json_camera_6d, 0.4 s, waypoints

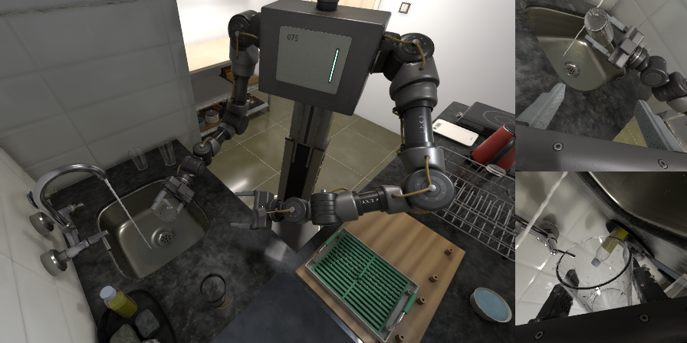R -328 143 802, -35 77 -53, 60 62 51, 64. L -67 125 762, -87 6 49, 10 -95 29, 90. Base. Camera 1637, 3 -70 -72
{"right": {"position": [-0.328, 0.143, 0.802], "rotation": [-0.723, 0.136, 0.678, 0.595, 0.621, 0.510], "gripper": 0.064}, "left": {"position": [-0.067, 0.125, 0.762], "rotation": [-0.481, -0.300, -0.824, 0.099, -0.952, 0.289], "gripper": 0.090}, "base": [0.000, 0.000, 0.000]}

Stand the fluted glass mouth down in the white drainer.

{"right": {"position": [-0.159, 0.138, 0.796], "rotation": [-0.887, 0.291, 0.357, 0.461, 0.551, 0.696], "gripper": 0.055}, "left": {"position": [-0.066, 0.124, 0.762], "rotation": [-0.481, -0.301, -0.823, 0.099, -0.952, 0.290], "gripper": 0.090}, "base": [0.000, 0.000, 0.000]}
